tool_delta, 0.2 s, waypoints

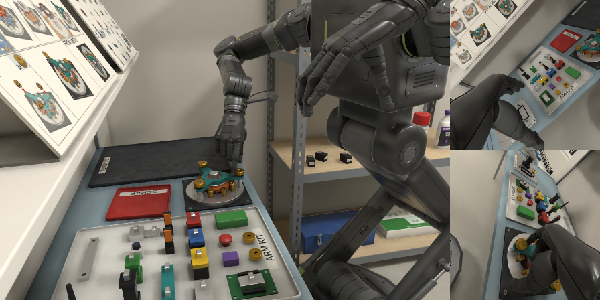R 17 389 847, -1 100 -5, -21 -5 -98, 48, tips 15 4 124, 14 91 125, 7 44 74, -10 40 66, -21 39 59. L 172 133 488, 1 100 0, 100 -1 -3, 96, tips 15 12 123, 21 -106 124, 4 -106 125, -13 -107 122, -28 -104 102. Base. Camera 1185, -2 38 93, 100 4 0

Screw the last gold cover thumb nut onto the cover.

R497487500502501501497t500500500i501492500m500500500r500500500l500500500 L500500500500500499500 B500500500
